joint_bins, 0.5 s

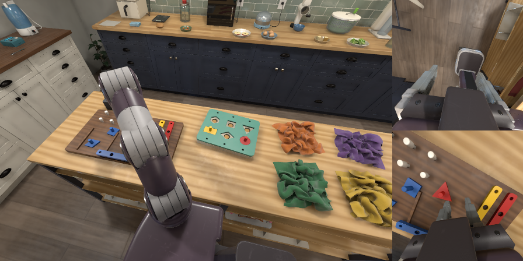R joints 49 35 19 82 -2 31 4, 387 -576 112, 14 -18 -97, -79 -62 1, 36. L joints 10 -1 17 129 0 36 -10, 317 231 186, 0 0 -100, 0 -100 0, 94. Torso joints 722. Base. Head -78 51. Camera -43 -76 752, 13 -61 -78, -98 -21 0

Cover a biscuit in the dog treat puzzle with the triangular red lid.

116 155 119 98 145 146 74 96 128 128 128 128 128 128 128 255 128 128 128 128 128 128
